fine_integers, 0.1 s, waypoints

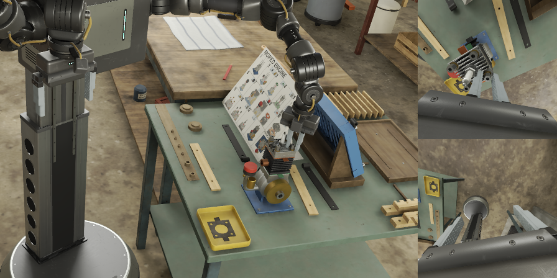R 477 -352 1391, 0 0 -100, 0 -100 0, 110. L 604 416 1046, 0 0 -100, 93 37 0, 21. Base. Camera 1392 -956 2086, -52 63 -57, 69 71 15
47702,-35218,139075,-31410,3,-2,11000,60434,41596,104606,-17684,-25961,-14,2087,0,0,0

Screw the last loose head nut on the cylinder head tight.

47726,-35234,139058,-31410,2,-5,11000,60451,41689,104703,-3389,-31220,-12,2087,-23,2,-2
